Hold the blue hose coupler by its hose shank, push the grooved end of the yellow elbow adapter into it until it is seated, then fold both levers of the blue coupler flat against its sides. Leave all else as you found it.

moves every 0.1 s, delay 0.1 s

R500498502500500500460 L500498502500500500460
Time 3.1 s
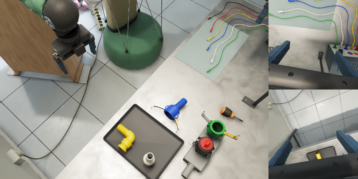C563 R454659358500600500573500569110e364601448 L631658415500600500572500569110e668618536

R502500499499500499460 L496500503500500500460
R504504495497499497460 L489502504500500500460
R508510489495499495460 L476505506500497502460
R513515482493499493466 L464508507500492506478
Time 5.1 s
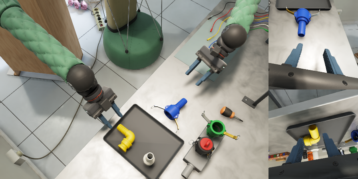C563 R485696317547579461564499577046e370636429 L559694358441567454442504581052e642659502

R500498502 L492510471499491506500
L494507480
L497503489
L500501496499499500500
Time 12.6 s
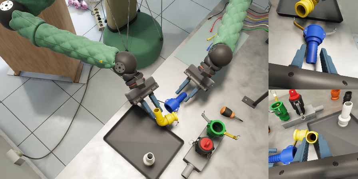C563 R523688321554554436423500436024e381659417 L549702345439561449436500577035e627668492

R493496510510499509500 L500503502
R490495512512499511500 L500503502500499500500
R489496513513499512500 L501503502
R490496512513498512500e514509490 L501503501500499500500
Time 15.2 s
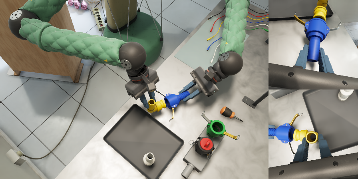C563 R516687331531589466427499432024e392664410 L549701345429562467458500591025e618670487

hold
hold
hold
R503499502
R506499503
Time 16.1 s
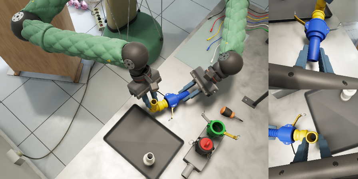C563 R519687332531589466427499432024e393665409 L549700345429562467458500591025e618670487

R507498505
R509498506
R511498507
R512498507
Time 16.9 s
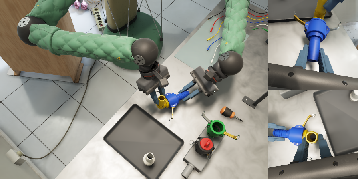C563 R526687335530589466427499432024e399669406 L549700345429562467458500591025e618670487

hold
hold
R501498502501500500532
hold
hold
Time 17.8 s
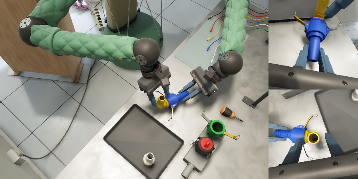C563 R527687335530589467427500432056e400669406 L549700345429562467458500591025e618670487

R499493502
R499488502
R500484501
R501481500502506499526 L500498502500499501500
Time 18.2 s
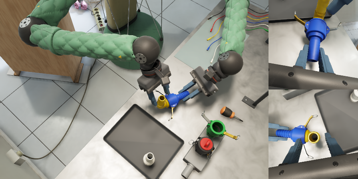C563 R527684336530589467427500432056e400669406 L549700345429562467458500591025e618670487

R503479498505515499500 L500499501500497501500
R506486495507523500500 L501500501500495500500
R508499492510530500500 L501502502500493500500
R508511491511534500500 L500503502499492500500
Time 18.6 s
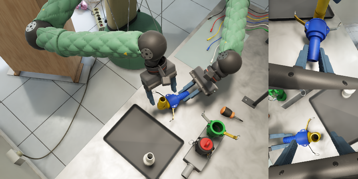C563 R528679334523592468412505452082e407670402 L550701345430562464453499588025e619670488

R507516493512536500500 L499503502499492500500
R505518495511534500500 L499502502500492500500
R504518497511534500500 L499503502500492501500
R503519498511535500500 L499503502499492501500
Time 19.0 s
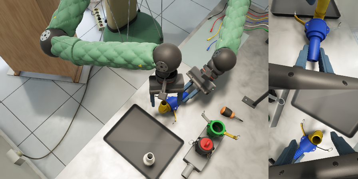C563 R531686330509597476401510503082e420676398 L549703345435562456443499582025e624670490

R504519499512535499500e525511494 L500503502499492500500
R503519500512535499500e518500494 L500502502500493500500
R501515501511533500500e512494495 L500502503500495500500
R501511502509529500500e511493495 L499502503
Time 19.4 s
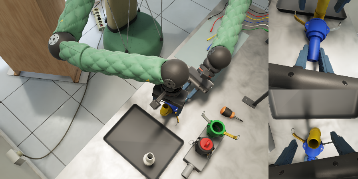C563 R532695329501600492415506553082e427679395 L549706345441562449434499575025e627669492

R501507503507521500500e510500497
R500503503504513500500e509503498 L499500502
R500500502
hold
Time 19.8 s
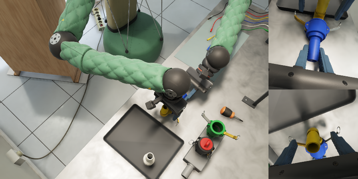C563 R532699330500600500433500574082e429677395 L549707345441562448434500575025e628669492

hold
L500498502
R500502501
R500510502500501500500
R500515503
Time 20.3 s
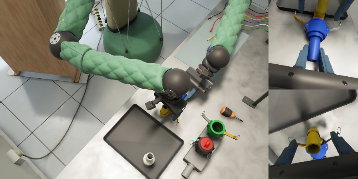C563 R533700330500600500433500574082e429677395 L549707345441562448434500575025e628669493

R501515504
R505510506
R510503510
R513499513500500499528
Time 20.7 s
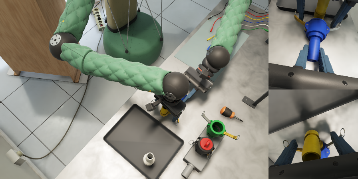C563 R534706331500600500433500574082e428679395 L549707345441562448434500575025e628669493

R515498515501500498500 L500498502500499500500
R514498514502500498500
R513498513502499498500
R510498511502500498500
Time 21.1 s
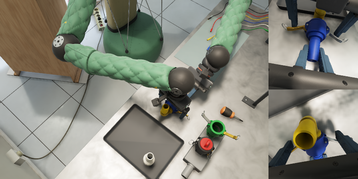C563 R540706337502600502433500574110e431681395 L549707345441562448433500574025e628668493

R509498510502500497500
R509498509503500497460
R508498508503500497490
R508498508503500497490 L496498499
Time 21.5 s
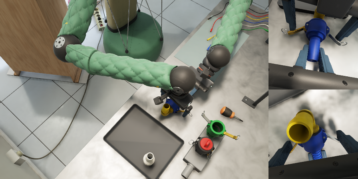C563 R542706339505600504433500575108e432682395 L550706346442562448433500574025e629668493

R507498507503500496490
R508498508503499496490
R508497508503499497490 L495499499499500501500
R506497506502500497490
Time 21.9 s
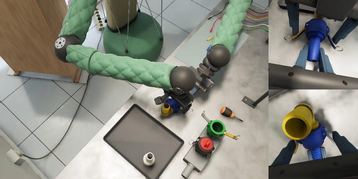C563 R544706341508599507433500574092e432683395 L550706346442562448433500574025e629668493

R505497506502500497490
R503497504502500498490
R500498502501500499465
R500499501 L500498501
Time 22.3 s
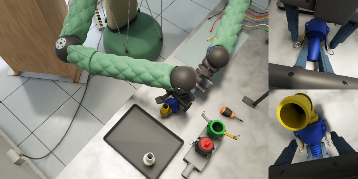C563 R546706342511599510433500574082e433683395 L549707345441561448433500574025e628669493

hold
R500498502 L500498502
hold
hold
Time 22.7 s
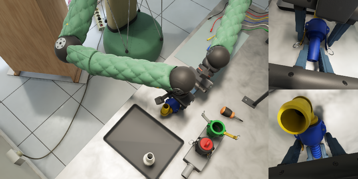C563 R545706342511599510433500574060e432683395 L549707345441561448433500575025e628669493

hold
hold
R501498502500500500520
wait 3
L499498501500500500510
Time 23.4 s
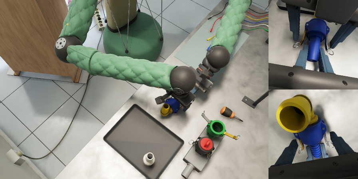C563 R546706342511599510433500574080e432684395 L549707345441561448433499574025e628669493

R499491501 L499498501500500500509
R499481501 L500498502
R498468499 L505493506
R497460498e506478493 L512486512
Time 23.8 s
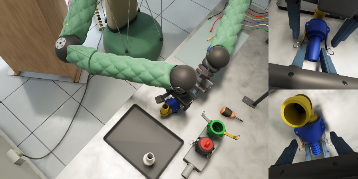C563 R545703342511599510433500574080e433683395 L549707345441562448433499574034e628669493

R494456496e502471493 L519478517
R492455495e502468493 L522474522
R492457494e503474495 L523473523
R491457493e504473495 L524473522500500500537
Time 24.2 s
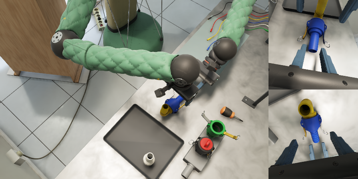C563 R543686340511599510433500574080e432671393 L556700352441561447433500574034e637665498

R493465495e505479496 L520477519
R495475497e505485497 L515482515
R497486499e504490498 L509489509
Re506497498
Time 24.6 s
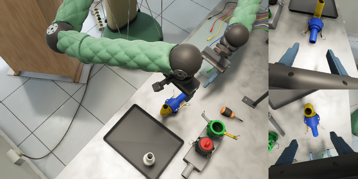C563 R540672337511599510433500574080e431661391 L564691359441561447433500574071e646660505

R500497501
hold
L500498502
hold
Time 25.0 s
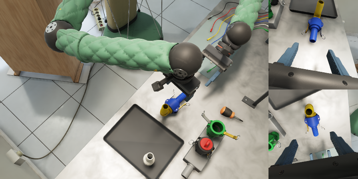C563 R540671337511599510433500574080e431659391 L565690360441562448433499574071e647660506

hold
hold
hold
hold
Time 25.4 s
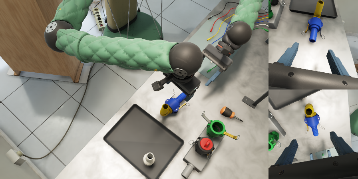C563 R540671337511599510433500574080e431659391 L565690360441562447433499574071e647660506

hold
R500498502
hold
hold
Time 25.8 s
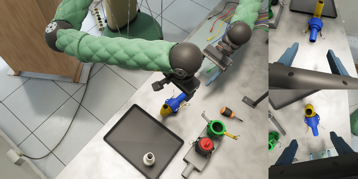C563 R540671337511599510433500574080e431659391 L565690360441562448433499574071e647660506

hold
hold
hold
hold
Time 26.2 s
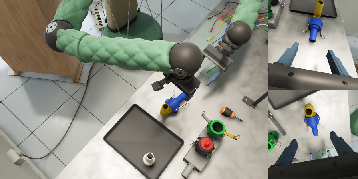C563 R540671337511599510433500574080e431659391 L565690360441562448433499574071e647660506

done
